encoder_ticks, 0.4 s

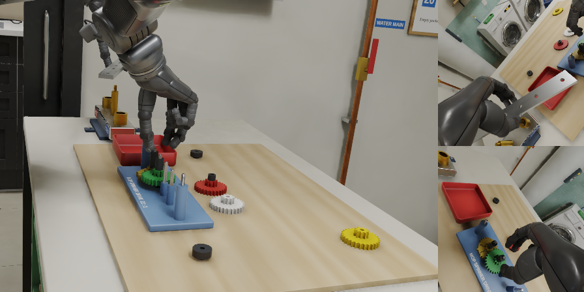R joints 108 24 -112 115 60 -55 75, 438 11 103, 0 0 -100, 87 49 0, 31, tips 15 24 124, 24 70 126, 6 70 125, -10 40 66, -21 39 60. L joints 130 81 -120 120 86 -59 21, 424 322 182, 0 0 -100, -94 35 0, 23, tips 15 -28 124, 24 -65 126, 6 -66 125, -10 -43 56, -22 -42 51. Torso joints 300. Base. Camera 194 -827 355, 37 89 -28, 93 -36 10
3277,2321,778,3352,2725,1422,2903,31,15,24,124,24,70,126,6,70,125,-10,40,66,-21,39,60,3529,2964,684,3419,3028,1379,2293,23,15,-28,124,24,-65,126,6,-66,125,-10,-43,56,-22,-42,51,300,0,0,2048

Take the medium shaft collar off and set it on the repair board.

3229,2315,762,3344,2661,1428,2928,16,15,30,124,24,59,126,6,62,125,-10,40,65,-22,39,59,3529,2964,684,3419,3028,1378,2293,8,18,-49,117,22,-53,122,6,-57,121,-11,-44,56,-22,-42,51,300,0,0,2048
